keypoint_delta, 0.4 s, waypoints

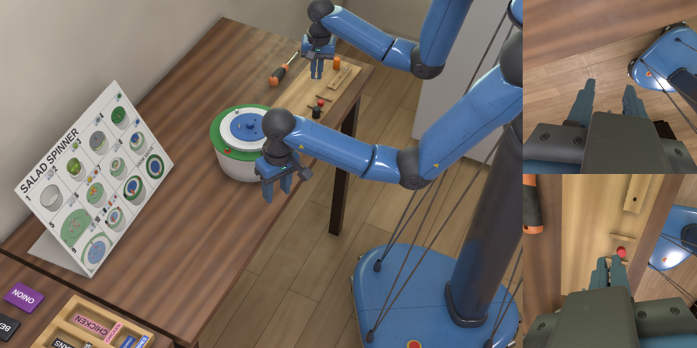R 168 1348 1632, 1 100 1, 99 -1 -13, 8. L 39 1281 1107, 0 100 0, 83 0 56, 41. Base. Camera 1458, 0 74 67, 100 0 0

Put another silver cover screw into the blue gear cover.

R411459392504500498489501500 L500500500 B500500500
